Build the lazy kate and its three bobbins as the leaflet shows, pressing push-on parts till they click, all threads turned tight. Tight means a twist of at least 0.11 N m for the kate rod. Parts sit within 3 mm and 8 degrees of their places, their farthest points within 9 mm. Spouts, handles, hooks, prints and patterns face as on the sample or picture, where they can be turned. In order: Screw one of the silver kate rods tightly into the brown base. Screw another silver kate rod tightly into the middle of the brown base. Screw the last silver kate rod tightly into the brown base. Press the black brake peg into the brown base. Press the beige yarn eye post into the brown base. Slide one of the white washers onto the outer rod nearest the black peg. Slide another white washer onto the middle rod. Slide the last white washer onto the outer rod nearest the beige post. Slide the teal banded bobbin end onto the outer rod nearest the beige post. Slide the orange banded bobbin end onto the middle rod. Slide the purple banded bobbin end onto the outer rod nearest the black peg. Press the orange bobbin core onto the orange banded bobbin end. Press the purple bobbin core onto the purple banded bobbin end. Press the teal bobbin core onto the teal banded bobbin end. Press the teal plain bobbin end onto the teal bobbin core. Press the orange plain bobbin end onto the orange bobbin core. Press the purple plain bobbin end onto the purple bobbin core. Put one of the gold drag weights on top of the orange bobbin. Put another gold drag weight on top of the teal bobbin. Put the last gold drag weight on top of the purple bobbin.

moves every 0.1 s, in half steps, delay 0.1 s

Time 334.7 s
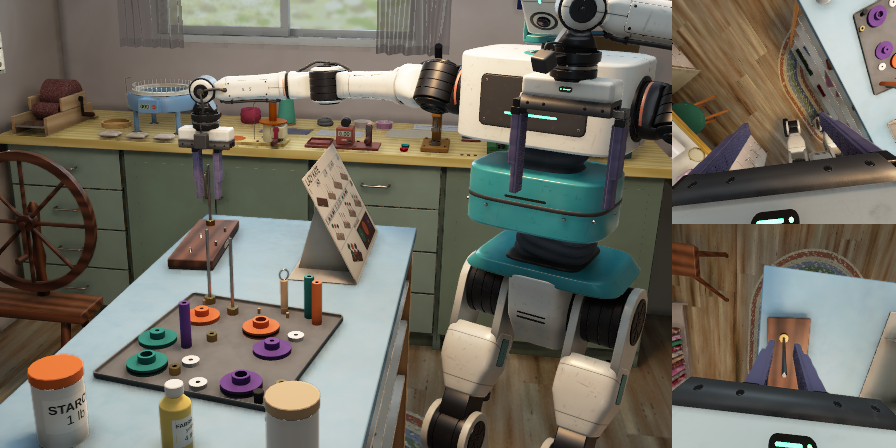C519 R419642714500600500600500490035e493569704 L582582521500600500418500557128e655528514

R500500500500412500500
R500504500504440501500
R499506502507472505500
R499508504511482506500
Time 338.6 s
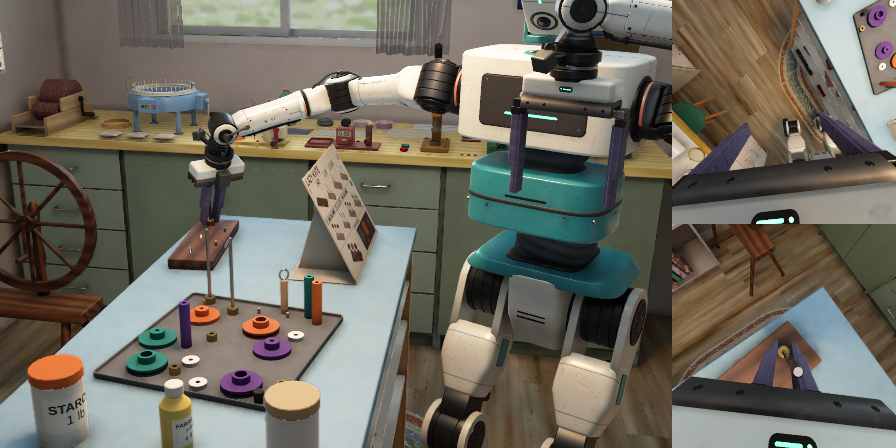C519 R417658716480594528581500559022e502575712 L582582521500600500418500557128e655528514

R502500501500526500500
R500500500500522500500
R500500500500516500500
R500500500500510500500
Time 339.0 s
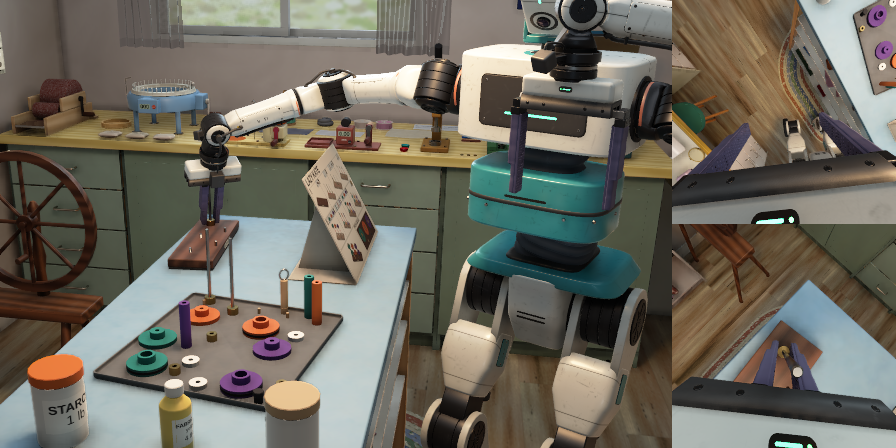C519 R418658716486594531591500541026e498573708 L582583521500600500418500557128e655528514

R502500501500506500500
hold
R500500500
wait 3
R500482500
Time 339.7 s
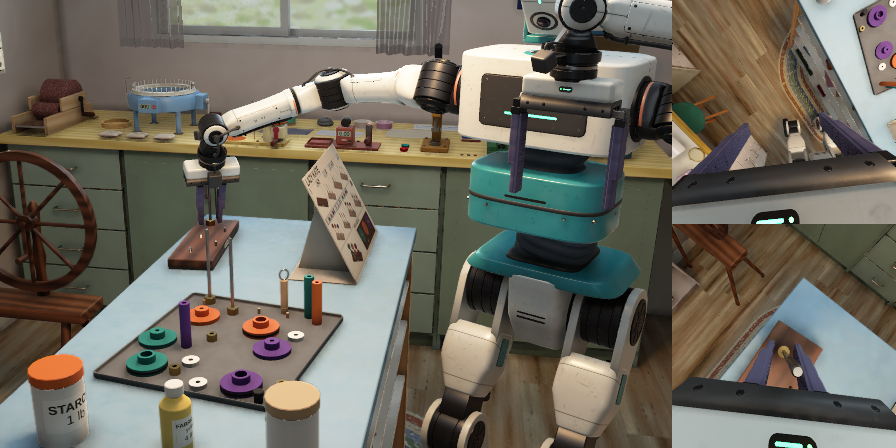C519 R418658716488594532593500536035e497573707 L582582521500600500418500557128e655528514

R500462500
R500436500e515506512
R500414500
R500404500
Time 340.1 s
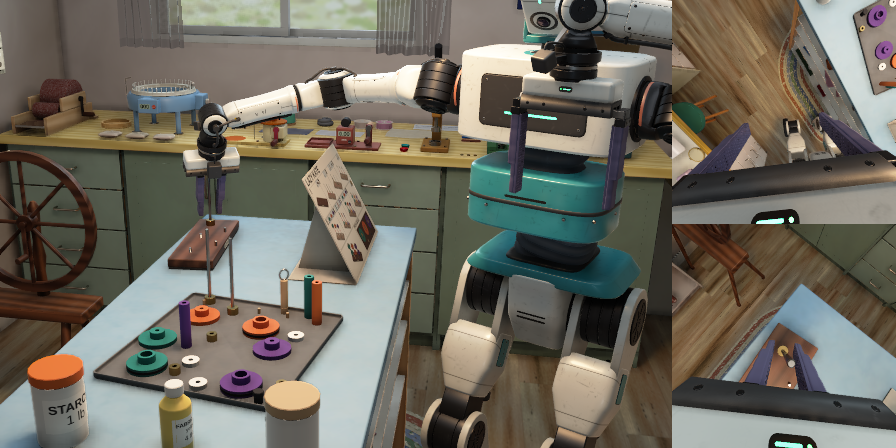C519 R418650716488594532593500536035e499573709 L582582521500600500418500557128e655528514

R500398500
R500396494500498500500e496492499
R503402486500494500500e491496495
R510424461499484497500
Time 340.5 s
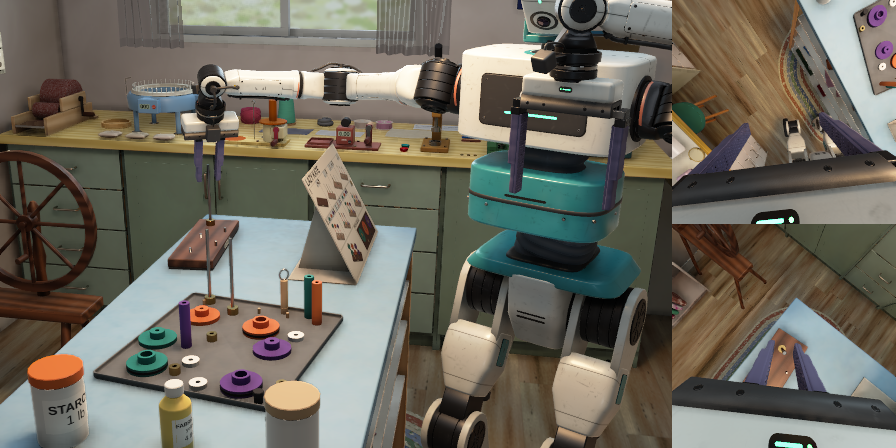C519 R418627715487594531593501537035e500571710 L582583521500600500418500557128e655528514

R514450435497472497500
R517478421495466496500
R519498417495466496500
R519506416496466494500
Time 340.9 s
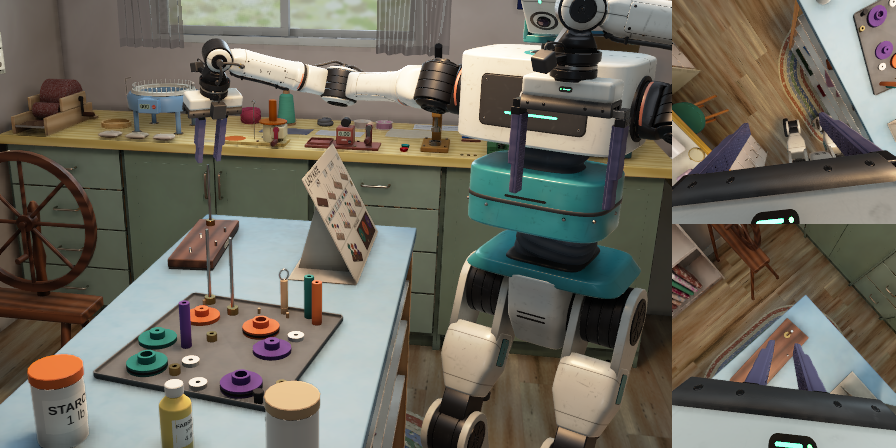C519 R421615703483595526584500554035e500571711 L582583521500600500418500557128e655528514

R519508416494464494500e499506497
R519506416494464494500e494506494
R521506416494466494500
R521506416494466494500
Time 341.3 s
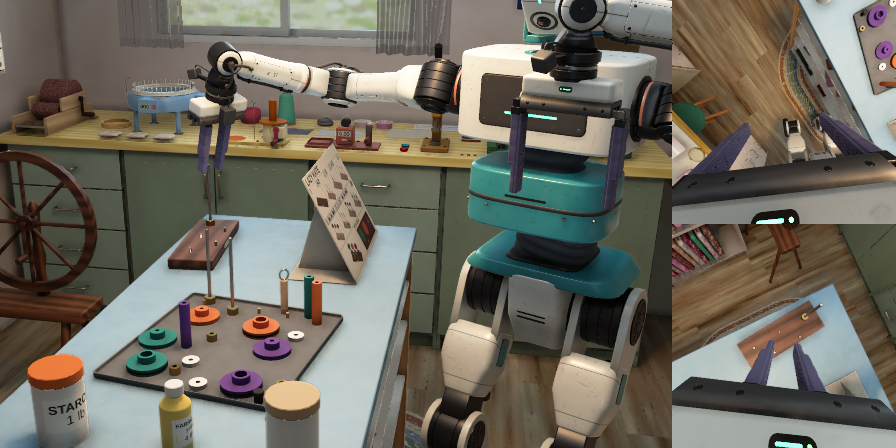C519 R425617684481597518567500575035e500572710 L582583521500600500418500557128e655528514

R521506416496464494500
R521506416496464494500
R521506416496466494500
R520506418496466492500
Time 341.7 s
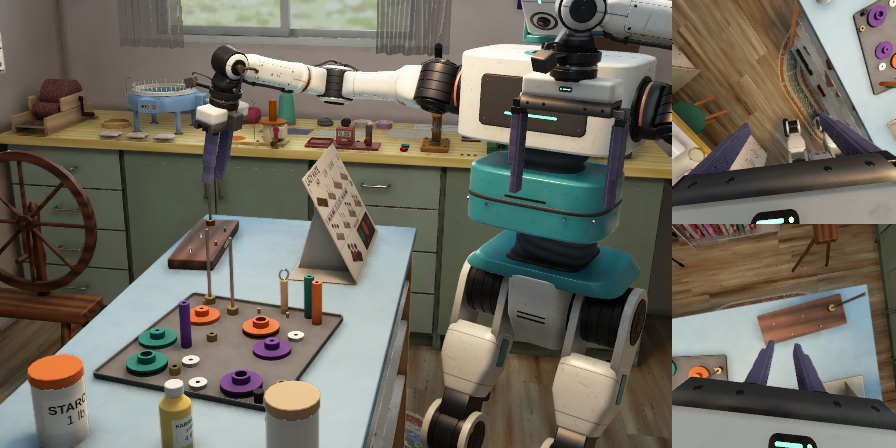C519 R430618665481598509544500590035e497570708 L582582521500600500418500557128e655528514

R520504418496464492500
R522504419496464492500
R522506419498466493484
R522506419498466493500
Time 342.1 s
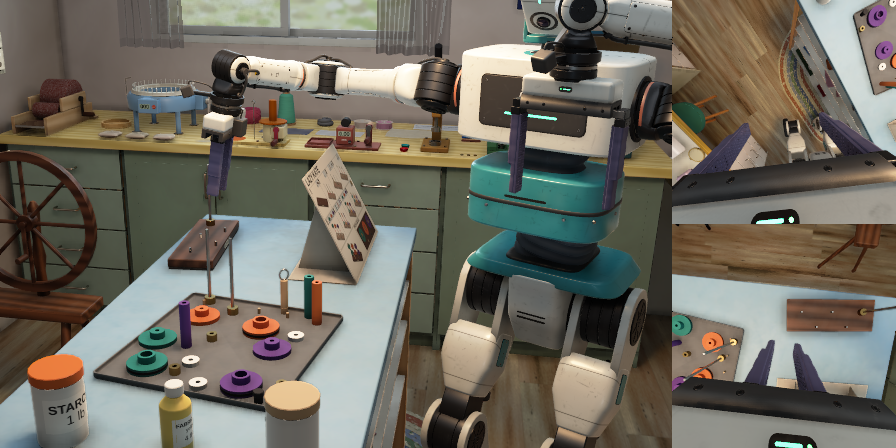C519 R435619647485599503518500598035e491566702 L582582521500600500418500557128e655528514

R523506417498464493500
R522506419500464494500
R522504419500466494500
R522504419501466492500
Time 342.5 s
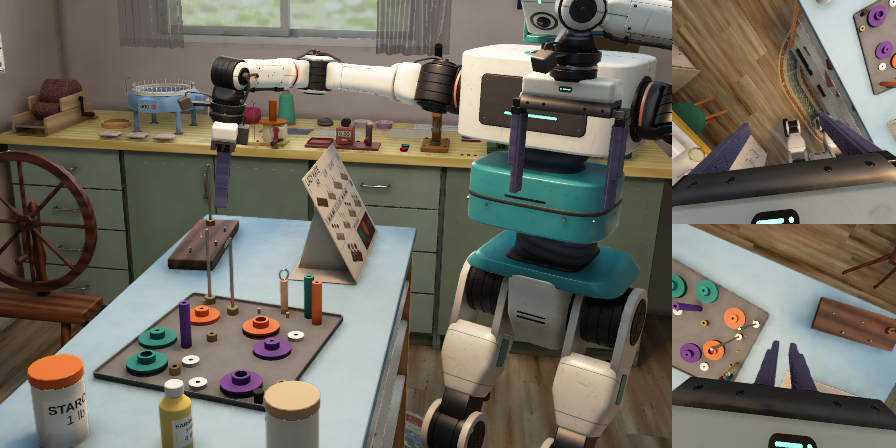C519 R440621628490599500490499600019e485561693 L582582521500600500418500557128e655528514

R522504419500464494500e476474443
R522506421500464494500
R521504423500466494500
R520506433502472494500
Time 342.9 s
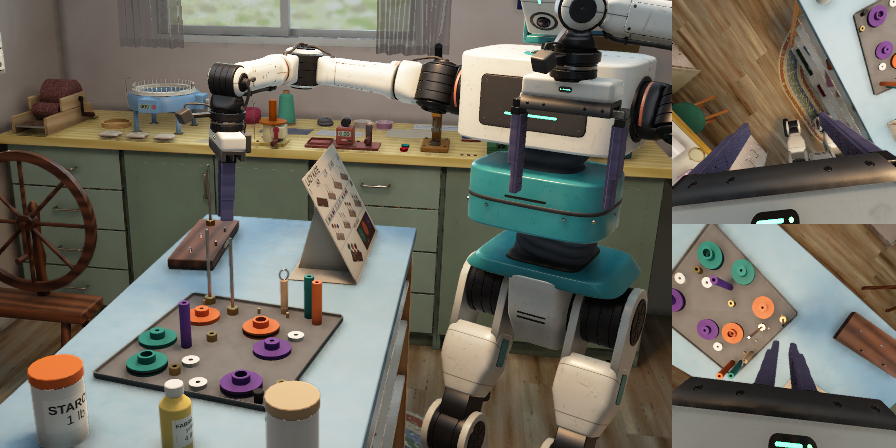C519 R445622610496600499464500593019e478556680 L582583521500600500418500557128e655528514

R516502444501476496500
R511502462501482498500
R506502477501490498500
R503500486501494498500
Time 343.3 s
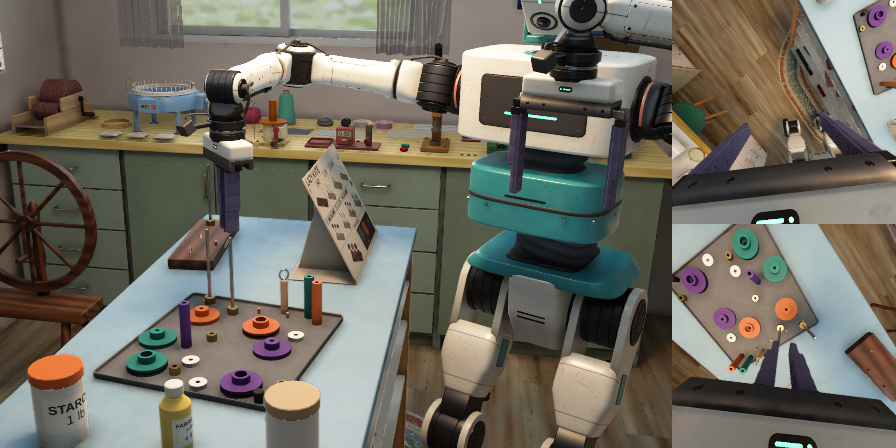C519 R449623598499600500446499584019e475553668 L582583521500600500418500557128e655528514

R503500492
R501500496
hold
hold
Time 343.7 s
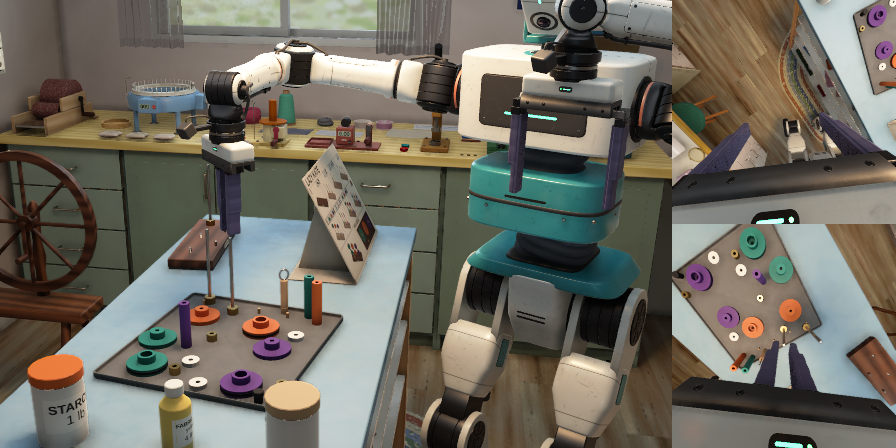C519 R449623596500600501444500583019e475553666 L582582521500600500418500557128e655528514

hold
hold
R500518500
R500538500
R500558500
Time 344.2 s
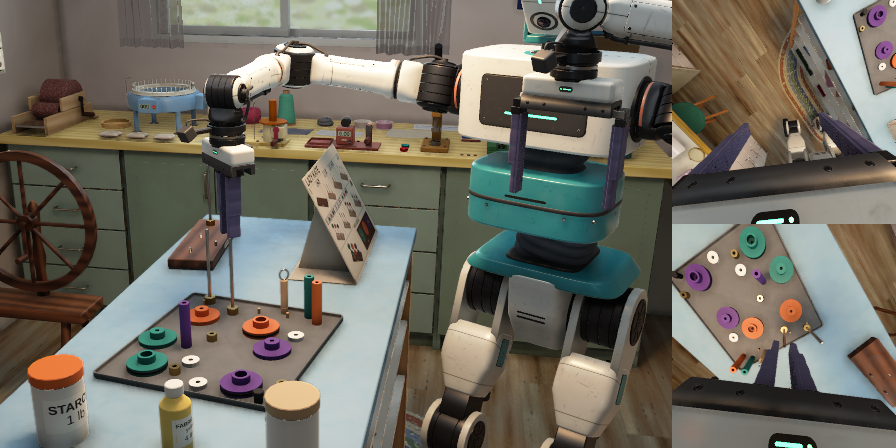C519 R449625596500600501444500583019e475554666 L582582521500600500418500557128e655528514

R500572500
R498572499e498512493
R498564499
R501546498
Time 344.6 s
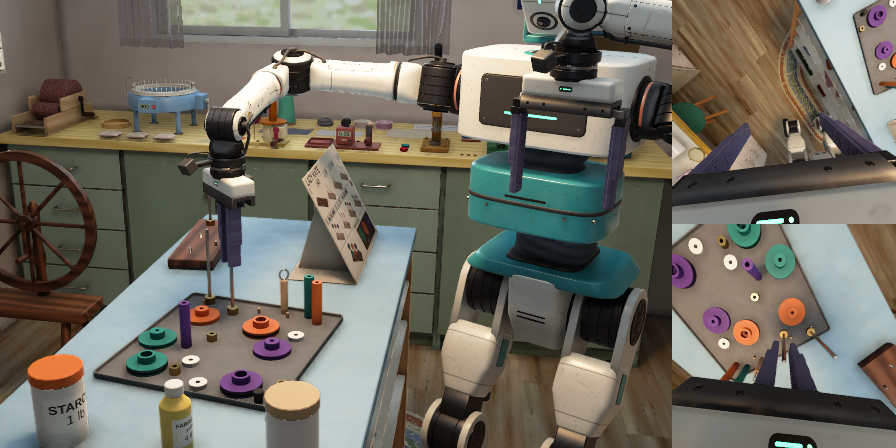C519 R449640595500600501444499583019e474557664 L582582521500600500418500557128e655528514

R502532501
R500518500
R497510501
R498504499
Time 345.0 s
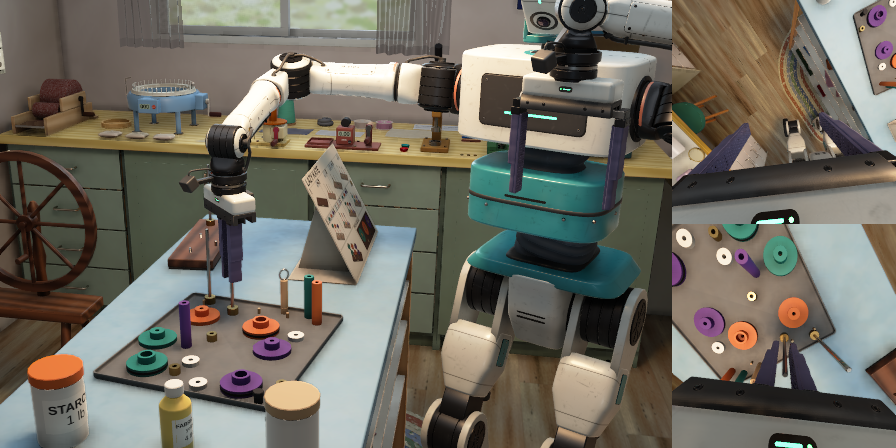C519 R449647595500600501444500583019e474559663 L582583521500600500418500557128e655528514

hold
R500500500498500499481
hold
hold
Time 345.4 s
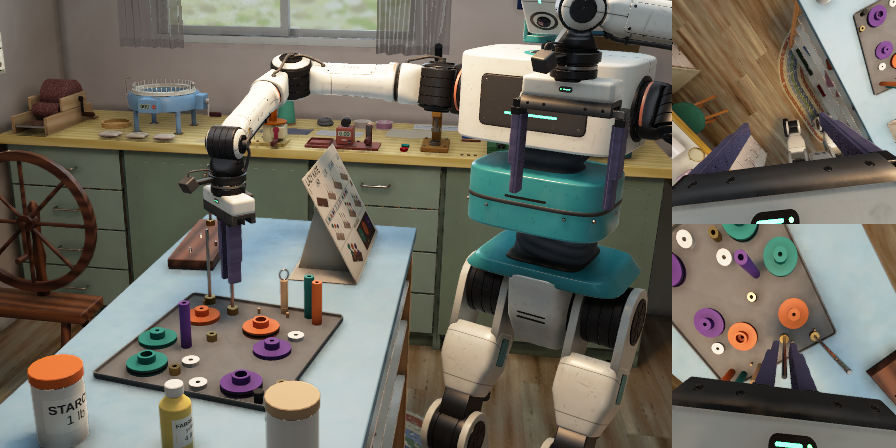C519 R449647595500600500444500583019e474559663 L582583521500600500418500557128e655528514

hold
hold
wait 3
R502482501500498500500
R501462504500496500500
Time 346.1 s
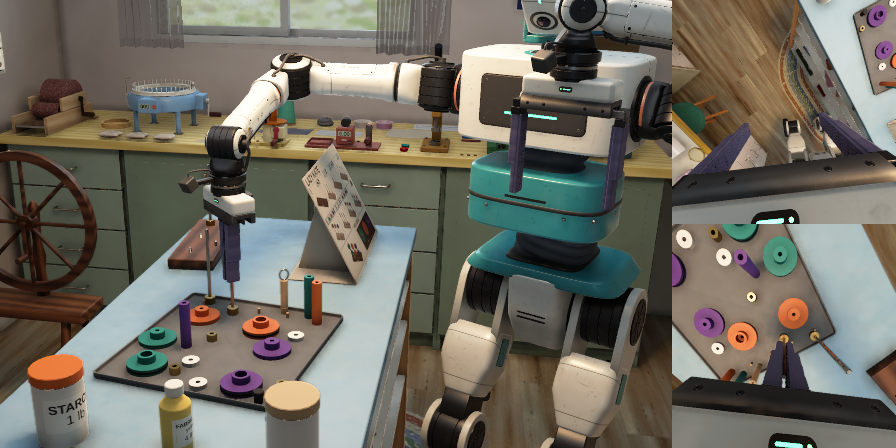C519 R449647595500600500444500583006e474559663 L582583521500600500418500557128e655528514

R497444516500490500500
R494440530500480500500
R491460543500470500500
R488486551500466500500
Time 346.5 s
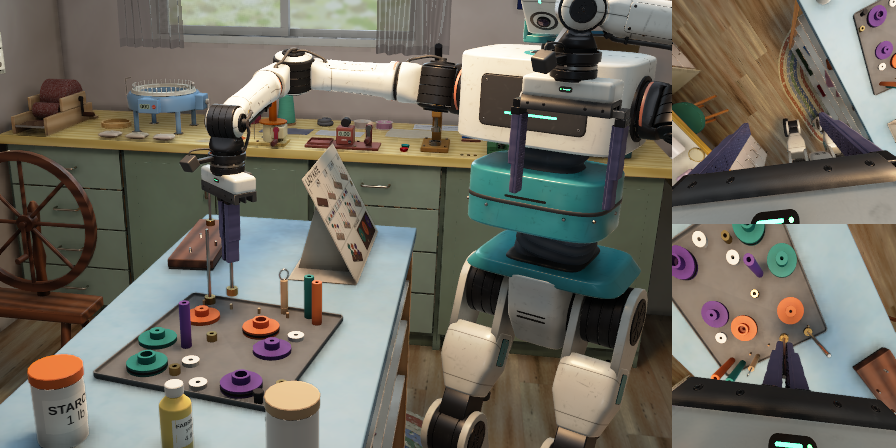C519 R448637599500600500437500578006e475557669 L582583521500600500418500557128e655528514

R488498553500464500500
R490500554500464500500
R490498554502464501500
R490498554503464499500
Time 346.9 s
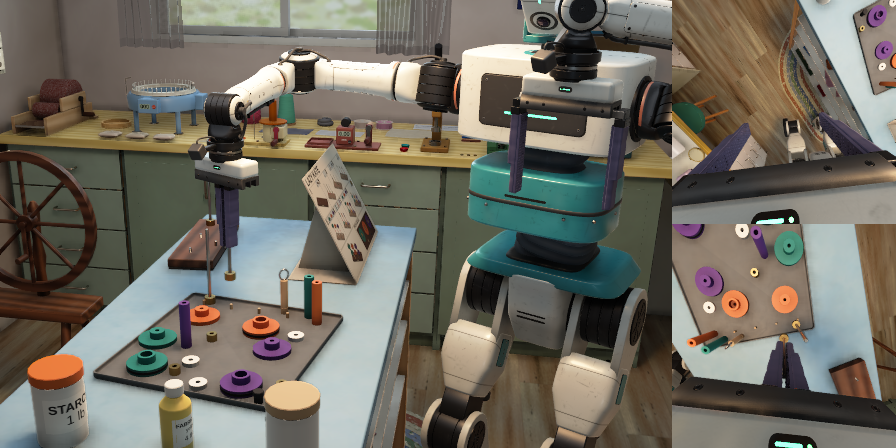C519 R446635611500600499418500558006e478559679 L582583521500600500418500557128e655528514

R488498553501464498500
R486500552500464500500
R486500552500464500500
R484498552500464500500
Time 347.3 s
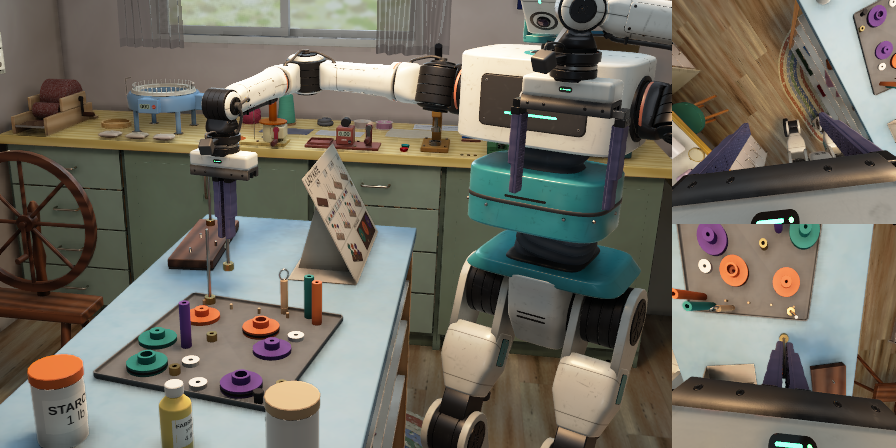C519 R443635623500600500405500533006e481561687 L582583521500600500418500557128e655528514

R482498551502464501500
R484498552502464501500
R484498552500464500500
R484500552500464500500
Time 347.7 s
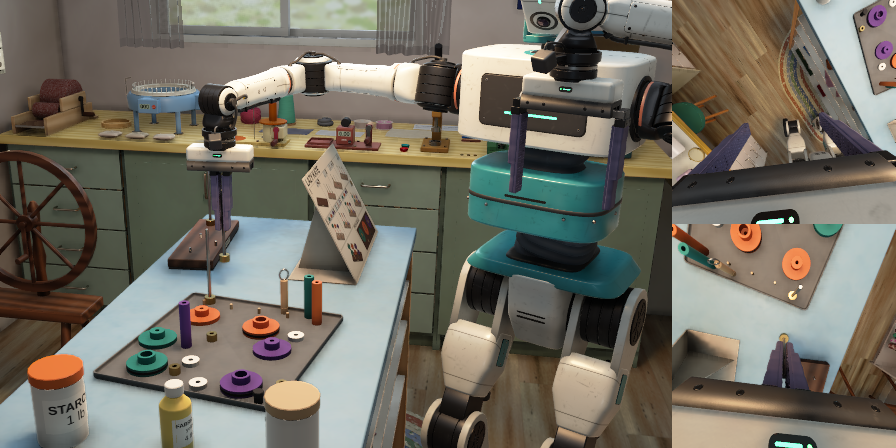C519 R439634634500600500400500505006e485562694 L582583521500600500418500557128e655528514

R484500552500464500500
R482498551500464500500
R480498550502464501500
R480498550502464501500e512510513
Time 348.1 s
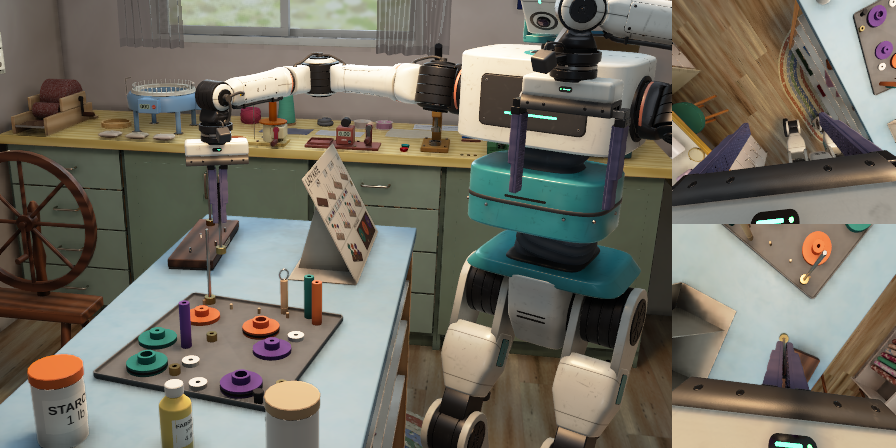C519 R436634646500600499403500477006e489564699 L582583521500600500418500557128e655528514

R480498550500464500500e512512513
R479498548500464500500e509510510
R479498548502464501500
R478500550502464501500
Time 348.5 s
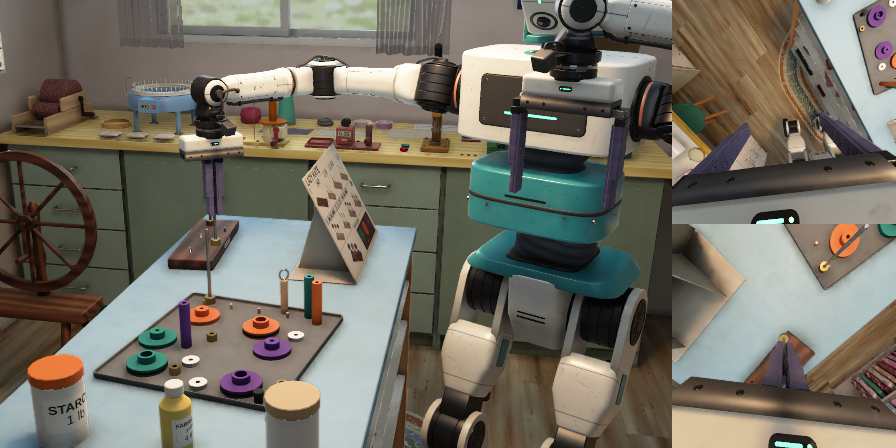C519 R431634657500600500413500451006e491566702 L582582522500600500418500557128e655528514

R478498550500464500500
R476498549500464500500
R474500548500464500500
R474500548502464501500
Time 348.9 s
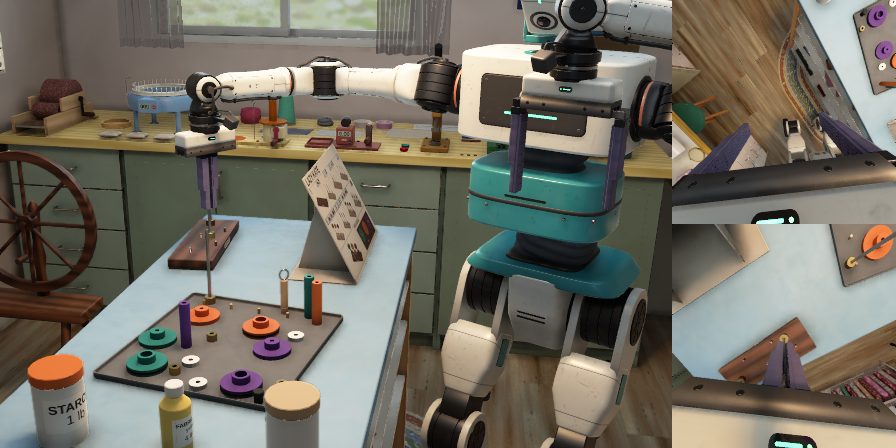C519 R426634668500600500430500429006e492566703 L582583521500600500418500557128e655528514

R474498548502464501500
R473498548500464500500
R473500546500462500500
R475500546501464503500
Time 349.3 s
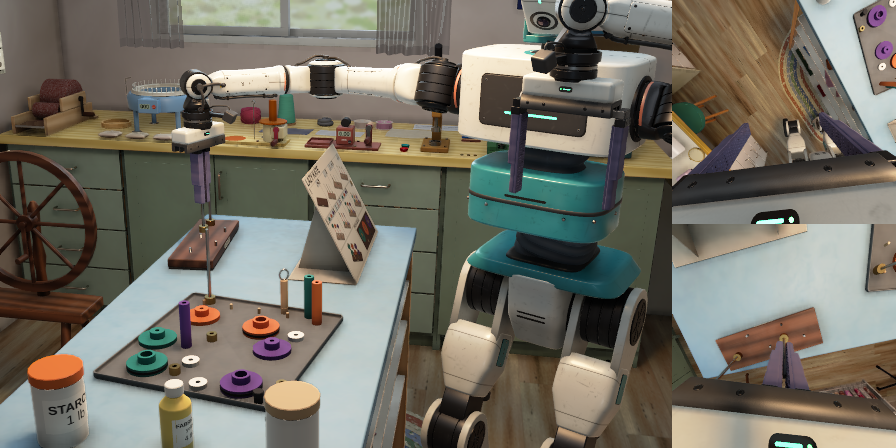C519 R420634679501600500452500412006e491565702 L582583521500600500418500557128e655528514

R479500541501470503500
R482500534502474501500
R486500523502480501500
R491498514500488500500
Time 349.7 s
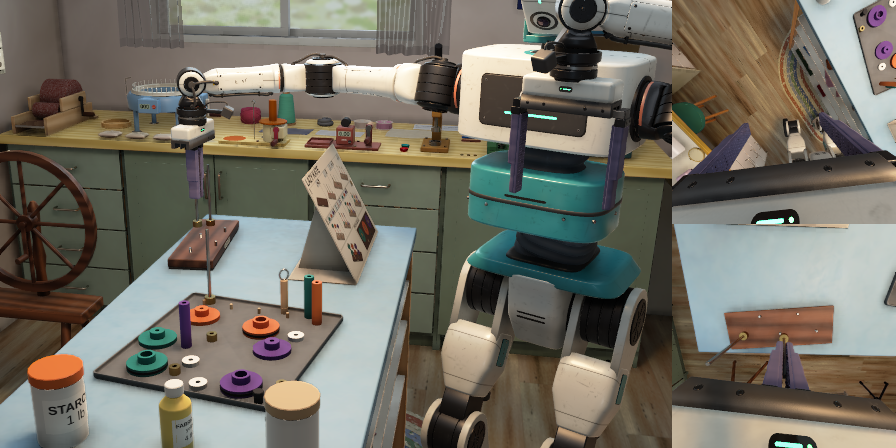C519 R415634688500600500474500403006e489564700 L582582522500600500418500557128e655528514

R495498509500494500500
R498500506500496500500
hold
hold
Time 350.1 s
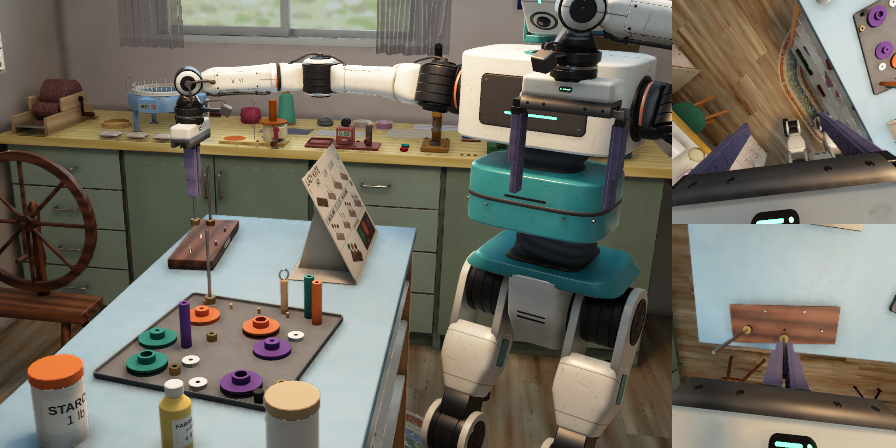C519 R414634690500600500481500402006e488564699 L582582521500600500418500557128e655528514

hold
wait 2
R507506498
R514514496
R516516497
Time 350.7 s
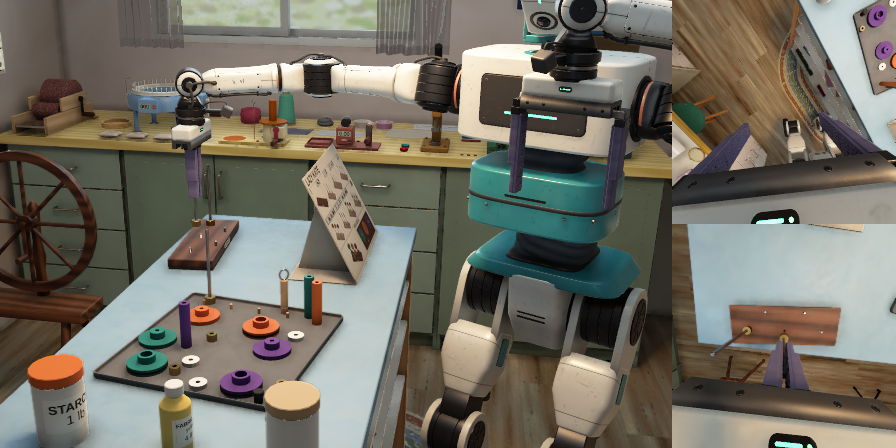C519 R415635690500600500481500402006e489564699 L582583521500600500418500557128e655528514

R511516498
R505516498
R502516501
R502514501
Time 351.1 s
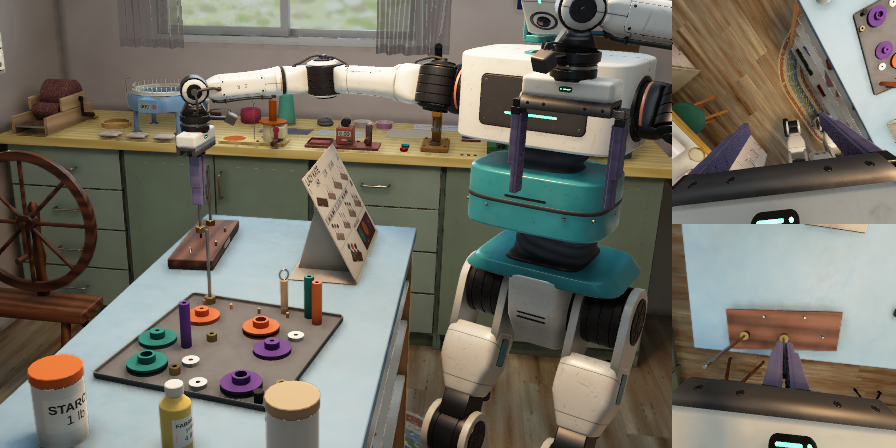C519 R417639690500600500481500402006e491565702 L582583521500600500418500557128e655528514

R500512500
R500510500
R500506500
R500504500
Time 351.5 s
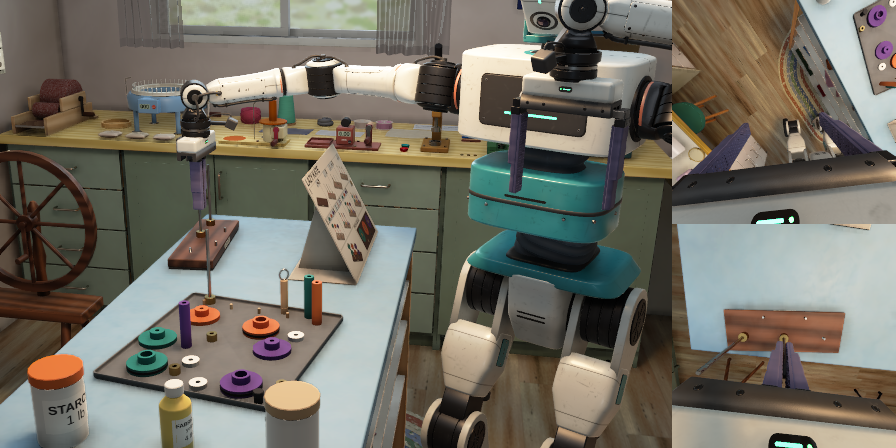C519 R417641690500600500481500402006e491565702 L582582521500600500418500557128e655528514

hold
hold
R500504500500544500500e501510498
R500504500500590500500
R500504500500604500500
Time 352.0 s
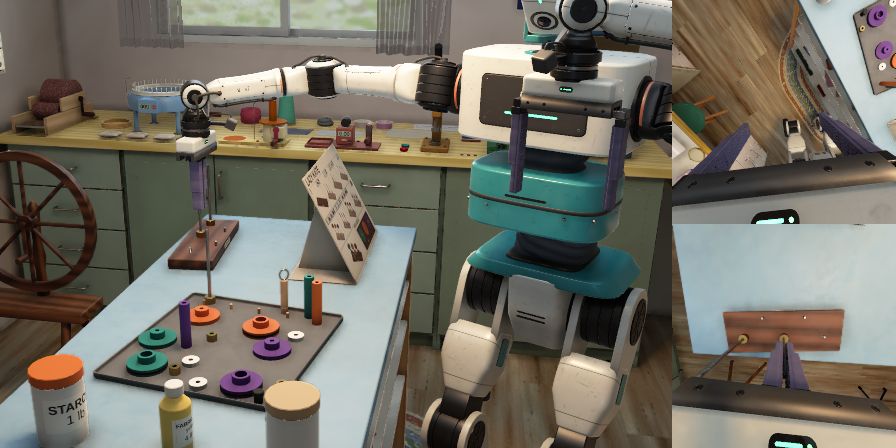C519 R417641690500600500468500405006e491566702 L582583521500600500418500557128e655528514

R502504501500604500500
R502504501500606500500
R502504501500606500500
R502504501500606500500
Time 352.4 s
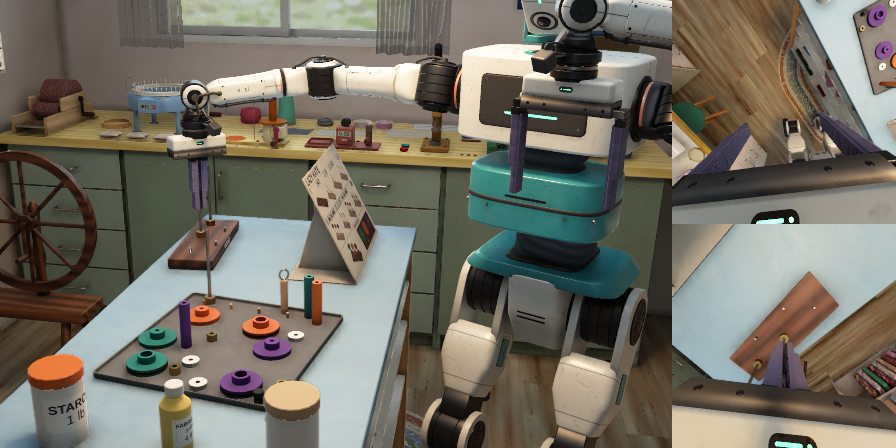C519 R417641690500600500410500457006e491566702 L582583521500600500418500557128e655528514

R502504501500606500500
R502502501500606500500e502504501
R502502501500606500500
R502502501500606500500
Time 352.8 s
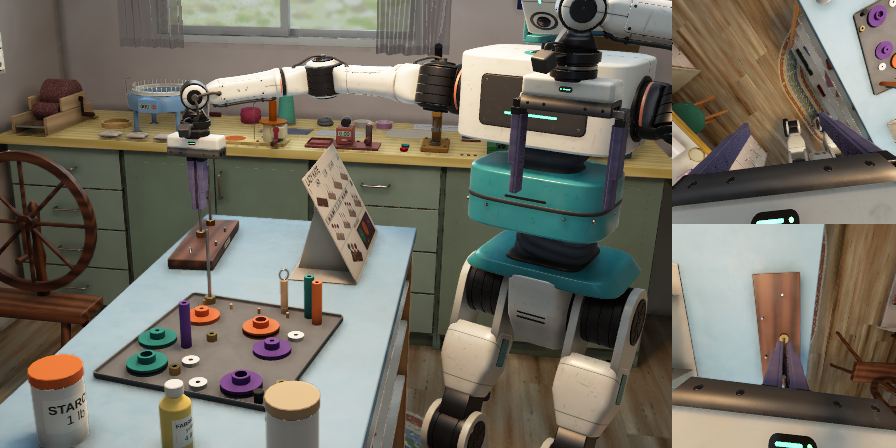C519 R417641690500600500406500535006e491565702 L582583521500600500418500557128e655528514

R502502501500606500500
R504502501500606500500
R504502501500606500500e502506501
R504502501500606500500
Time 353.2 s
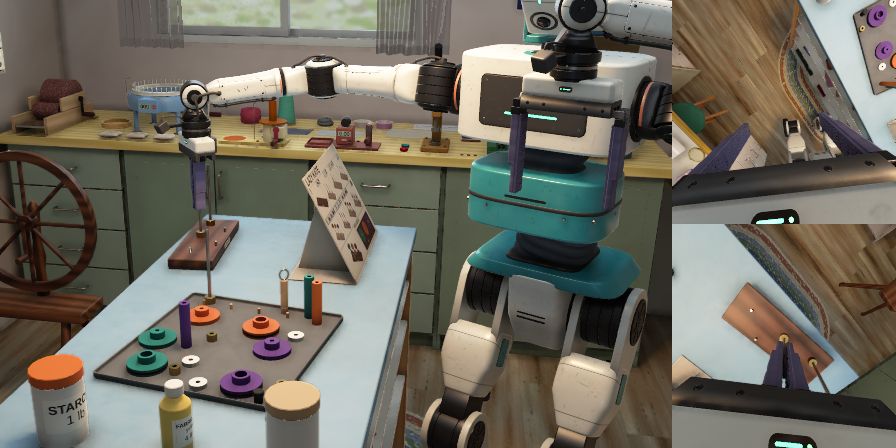C519 R417641690500600500461500592006e491565701 L582582521500600500418500557128e655528514

R504502501500606500500
R504502499500606500500
R503502499500606500500
R503502499500606500500
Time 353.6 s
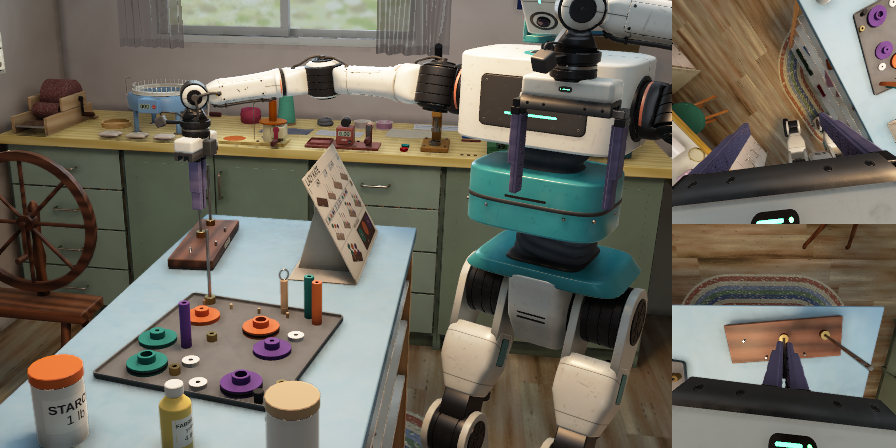C519 R417642690500600500539500592006e491565702 L582582521500600500418500557128e655528514

R503502499500606500500e500504500
R503502499500606500500
R503502499500606500500
R503502499500606500500
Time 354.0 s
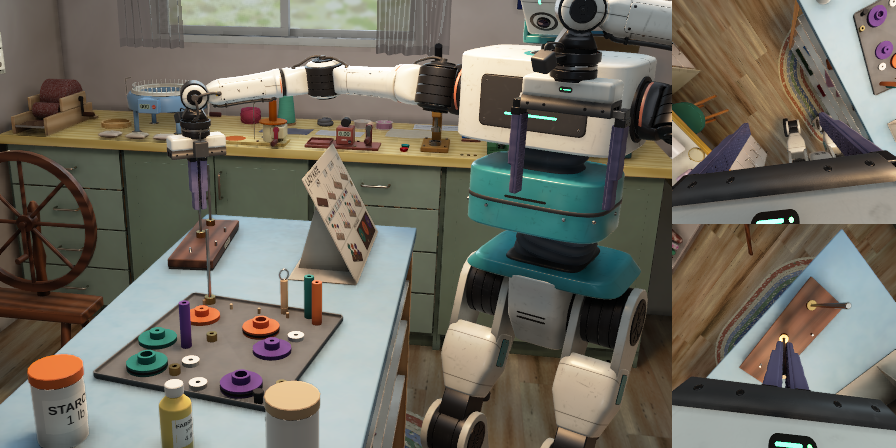C519 R417642690500600500594500535006e491565702 L582583521500600500418500557128e655528514

R503502499500606500500
R503502499500606500500e499506497
R503502499500604500500
R501502498500604500500
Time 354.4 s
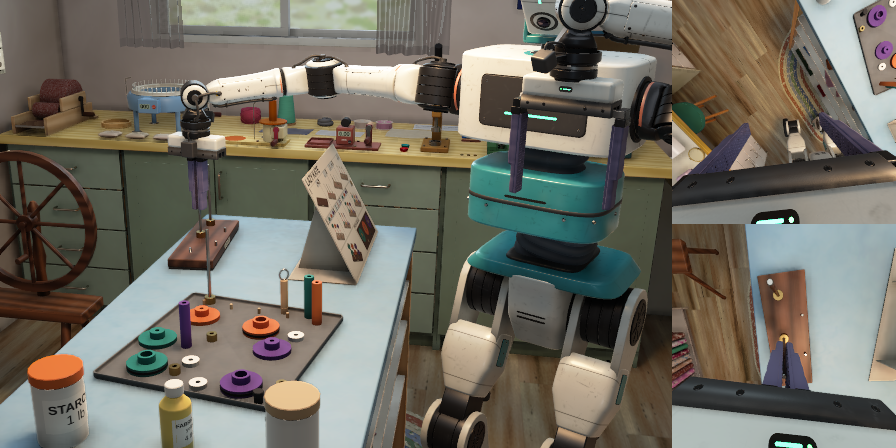C519 R417642690500600500590500457006e491565702 L582582521500600500418500557128e655528514

R501502498500598500511
R501502498500562500500
hold
R500502500
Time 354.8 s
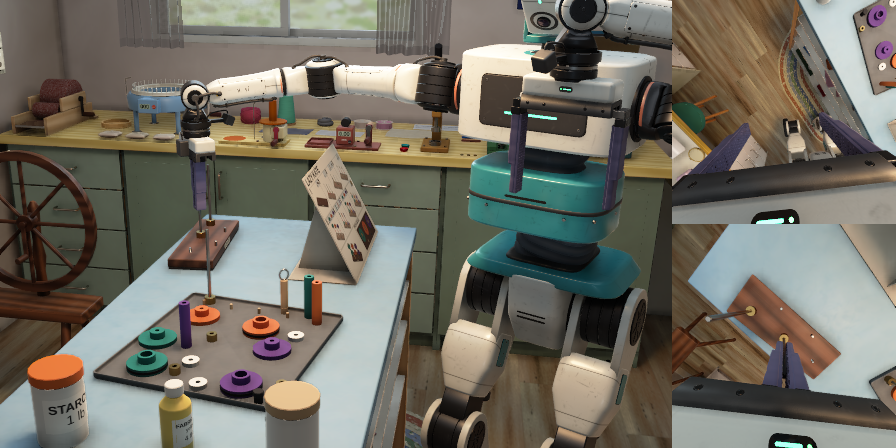C519 R417642690500600500545500411012e491565702 L582583521500600500418500557128e655528514

R501500503500492500500
R499500502500454500500
R500500500500414500500
R501500498500396500500e501506498
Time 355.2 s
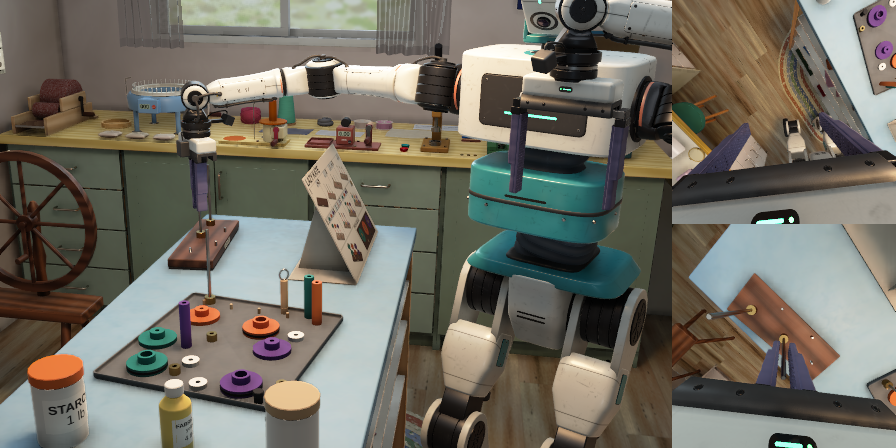C519 R417642690500600500557500418017e491565702 L582582521500600500418500557128e655528514

R500500500500392500500
R500500500500392500500
R500500500500392500500
R498500499500392500500
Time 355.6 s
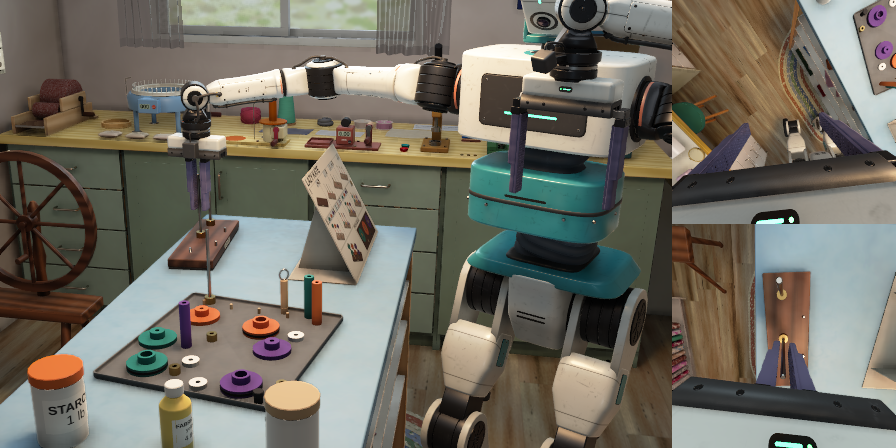C519 R417642690500600500599500485017e491565702 L582582521500600500418500557128e655528514

R499500502500392500500
R500500500500392500500e503506499
R500500500500392500500
R500500500500392500500
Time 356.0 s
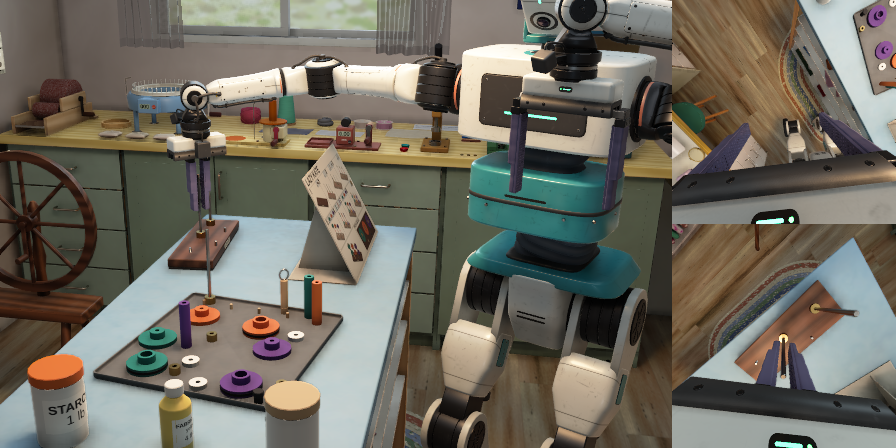C519 R417642690500600500577500563017e491565701 L582582521500600500418500557128e655528514

R500500500500392500500
R500500500500392500500
R500500500500392500500
R500500500498392499500e501504498
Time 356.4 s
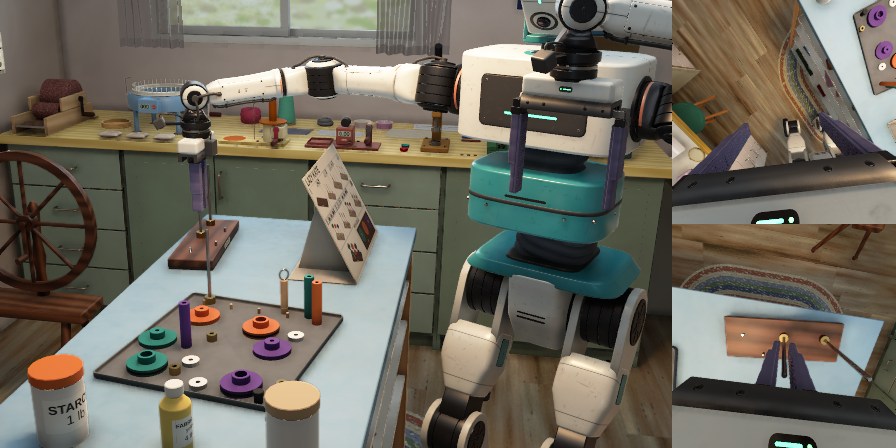C519 R417642690500600501505499600017e491565702 L582582521500600500418500557128e655528514

R500500500500390500500
R500500500500392500500
R500500500500392500500
R500500500500392500500
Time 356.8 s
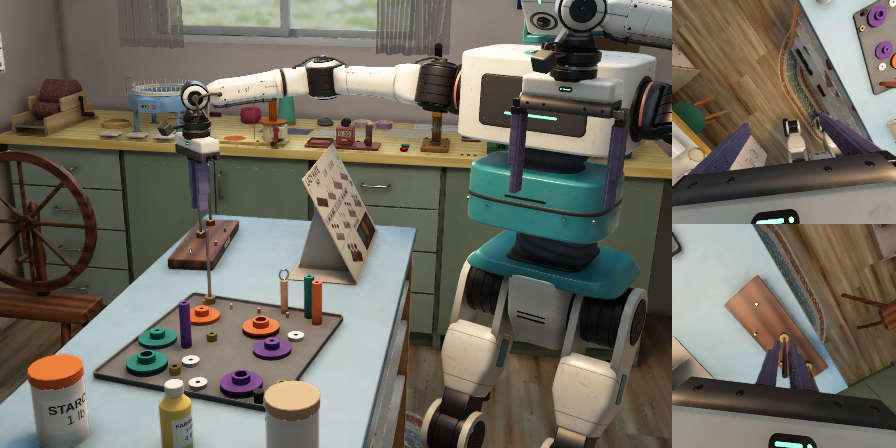C519 R417642690500600500429500571017e491565702 L582582521500600500418500557128e655528514

R500500500500392500500e499504497
R500500500501392498500
R500500500500400500500
R500500500500438500500
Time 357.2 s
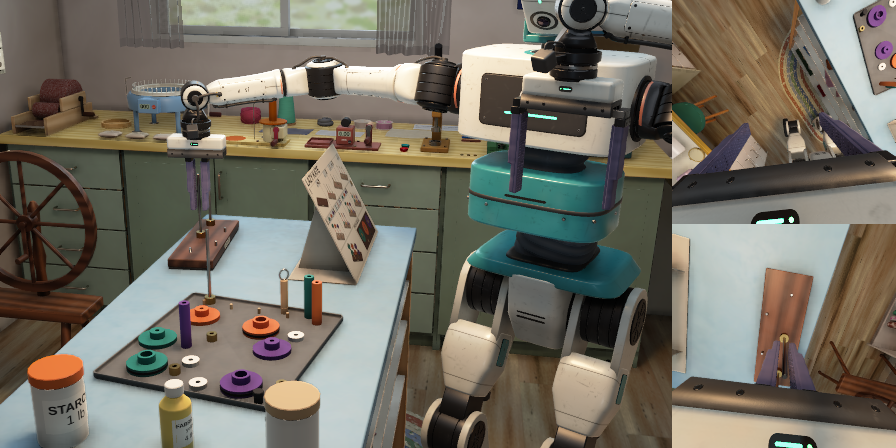C519 R417642690500600500400500495017e491565702 L582582522500600500418500557128e655528514

R500500500
hold
R500500500500500500484
hold
hold
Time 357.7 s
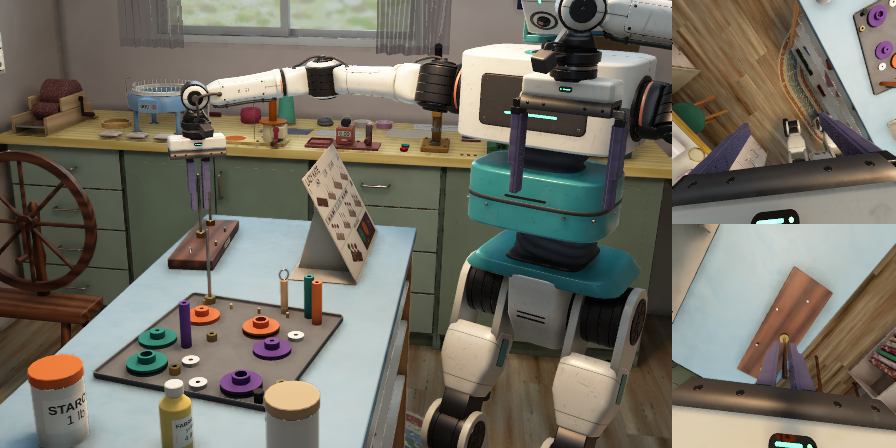C519 R417642690500600500405500468017e491565702 L582583521500600500418500557128e655528514

hold
hold
hold
R502500501500508500500
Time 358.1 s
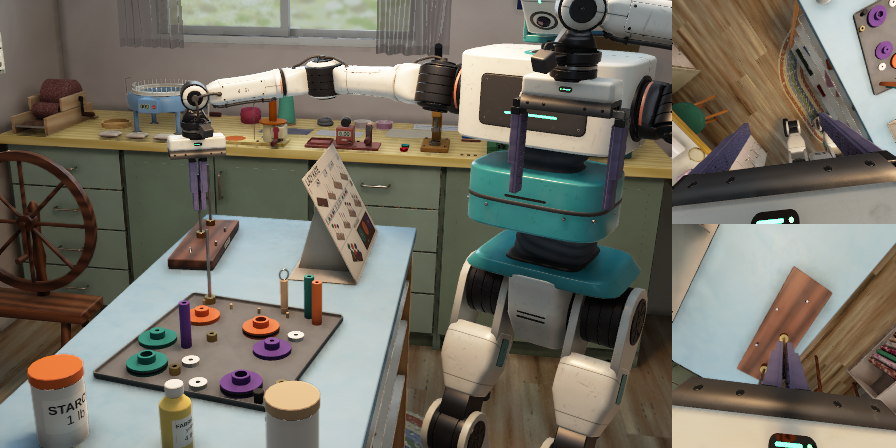C519 R417642690500600500405500468006e491565702 L582583521500600500418500557128e655528514

R502500501500546500500
R502500501500586500500
R502500501500606500500e501508498
R502500501500610500500
